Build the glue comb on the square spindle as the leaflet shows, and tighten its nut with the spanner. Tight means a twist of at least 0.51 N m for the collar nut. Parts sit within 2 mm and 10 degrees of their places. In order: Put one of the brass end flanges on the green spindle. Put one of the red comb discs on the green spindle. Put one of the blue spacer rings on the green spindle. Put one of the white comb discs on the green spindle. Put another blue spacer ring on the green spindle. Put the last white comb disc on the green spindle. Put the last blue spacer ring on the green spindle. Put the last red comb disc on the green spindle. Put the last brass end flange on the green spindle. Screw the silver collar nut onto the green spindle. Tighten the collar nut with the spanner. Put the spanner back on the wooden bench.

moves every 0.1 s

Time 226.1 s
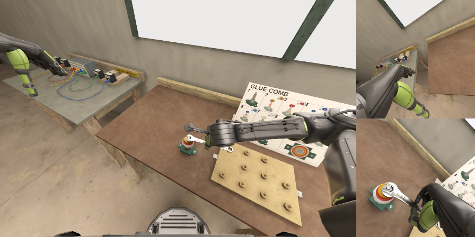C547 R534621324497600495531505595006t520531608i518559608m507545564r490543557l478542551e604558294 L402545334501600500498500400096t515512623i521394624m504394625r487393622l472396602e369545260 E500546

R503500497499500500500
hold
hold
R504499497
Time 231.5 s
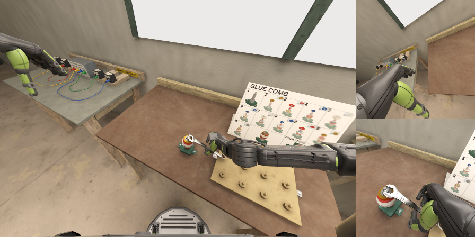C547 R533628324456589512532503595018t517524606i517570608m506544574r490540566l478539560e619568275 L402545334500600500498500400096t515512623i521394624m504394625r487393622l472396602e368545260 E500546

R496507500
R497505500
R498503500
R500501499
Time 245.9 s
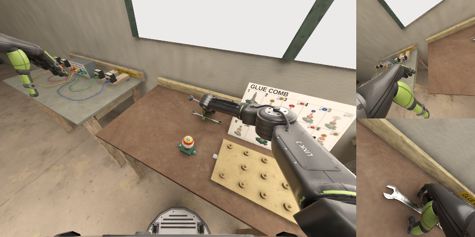C547 R547643390499600498555502584038t515512612i514586614m507543574r490540565l478539559e573568308 L402545334500600500498500400096t515512623i521394624m504394625r487393622l472396602e369545260 E500546

R500473496i500498499
R496464490i500496499
R492461483e513474499
R491459479i500498499e515473497
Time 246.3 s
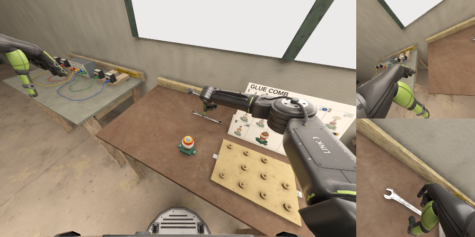C547 R545628386499600498555502583036t515512612i514583613m507543574r490540566l478539559e578560308 L402545333501600501498501400096t515512623i521394624m504394625r487393622l472396602e368545259 E500546

R490459478500500500500e512477497
R491464480e510481496
R492469484
R496480489
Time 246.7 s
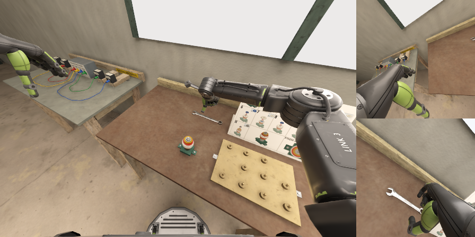C547 R541614378499600499555502583036t515512612i515582612m507543574r490540566l478539559e583551306 L402546334500600500498500400096t515512623i521394624m504394625r487393622l472396602e368545260 E500546

R498488493
R499493496
hold
hold
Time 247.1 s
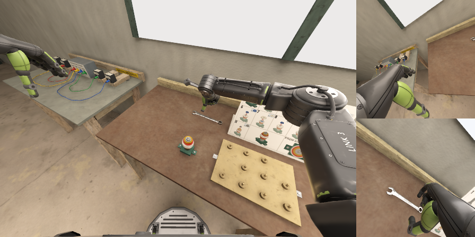C547 R540612377499600498555502583036t515512612i515582612m507543574r490540566l478539559e584550306 L402546333501600500498500400096t515512623i521394624m504394625r487393622l472396602e368545259 E500546

hold
hold
hold
hold
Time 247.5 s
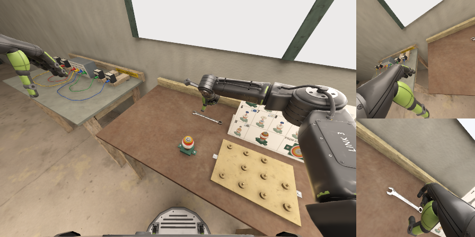C547 R540612377499600498555502583036t515512612i515582612m507543574r490540566l478539559e584550306 L402546333500600500498500400096t515512623i521394624m504394625r487393622l472396602e368545259 E500546

hold
hold
hold
hold
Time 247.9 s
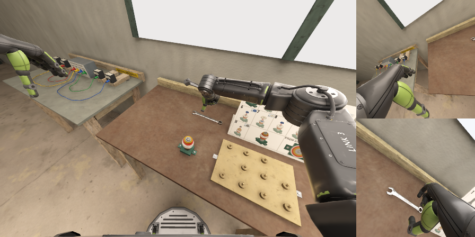C547 R540612377499600498555502583036t515512612i515582612m507543574r490540566l478539559e584550306 L402546333501600500498500400096t515512623i521394624m504394625r487393622l472396602e368545259 E500546

done
